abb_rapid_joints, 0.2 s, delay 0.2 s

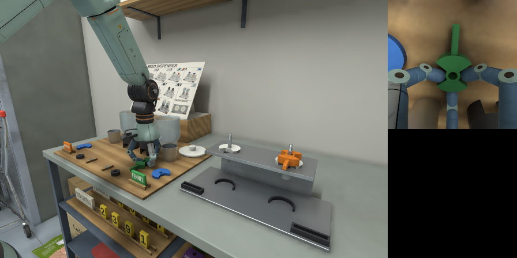R joints -7 30 109 -2 33 -56, 449 56 12, -1 0 -100, 42 91 -1, 29, tips 0 -21 133, 20 11 133, -20 11 133. Torso joints 276. Base. Camera 15 -434 311, 80 54 -26, 56 -83 0
MoveAbsJ [-6.9,30.4,109.0,-2.0,33.4,-56.3], vmax, fine, tool0;
g_MoveTo 28.7;
Set_thumb [0.0,-20.9,132.9];
Set_index [20.1,11.5,133.0];
Set_middle [-20.1,11.2,132.8];
Set_torso [276.2];
Set_base [0.0,0.0,0.0];

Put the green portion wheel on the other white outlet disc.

g_MoveTo 8.3;
Set_thumb [0.0,-20.6,132.1];
Set_index [16.6,9.0,132.2];
Set_middle [-16.6,9.5,132.0];
Set_base [-0.2,0.1,0.0];
